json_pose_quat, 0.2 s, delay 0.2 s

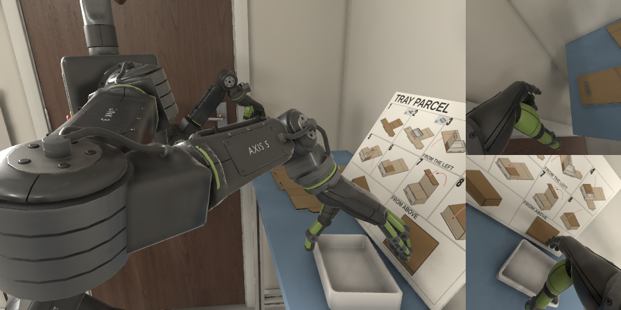R 287 -465 55, 1 -1 -100, 82 -57 1, 96, tips 15 -21 118, 21 114 119, 4 115 120, -13 116 116, -27 110 98. L 552 206 103, 0 0 -100, -100 0 0, 72, tips 15 12 123, 15 -105 124, 6 -44 75, -10 -40 66, -21 -39 60. Base. Camera -73 -725 354, 46 83 -30, 86 -50 -5
{"right": {"position": [0.287, -0.465, 0.055], "rotation": [0.005, 0.885, 0.465, 0.003], "gripper": 0.096, "thumb": [0.015, -0.021, 0.118], "index": [0.021, 0.114, 0.119], "middle": [0.004, 0.115, 0.120], "ring": [-0.013, 0.116, 0.116], "little": [-0.027, 0.110, 0.098]}, "left": {"position": [0.552, 0.206, 0.103], "rotation": [0.000, 0.707, -0.707, -0.001], "gripper": 0.072, "thumb": [0.015, 0.012, 0.123], "index": [0.015, -0.105, 0.124], "middle": [0.006, -0.044, 0.075], "ring": [-0.010, -0.040, 0.066], "little": [-0.021, -0.039, 0.060]}, "base": [0.000, 0.000, 0.000]}

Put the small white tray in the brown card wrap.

{"right": {"position": [0.287, -0.466, 0.030], "thumb": [0.015, -0.021, 0.117], "index": [0.021, 0.115, 0.119], "little": [-0.028, 0.113, 0.096]}, "left": {"index": [0.015, -0.106, 0.124], "ring": [-0.010, -0.040, 0.067], "little": [-0.021, -0.039, 0.061]}}
